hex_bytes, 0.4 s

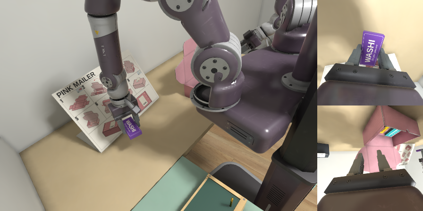R 328 447 897, -77 62 13, -17 0 -99, 40. L -184 488 483, -1 100 -1, -86 -1 -51, 49. Base. Camera 605, -10 64 77, 99 15 0

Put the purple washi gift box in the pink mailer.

8037FC7FF8008008009297502567F680B8036CB855800800800
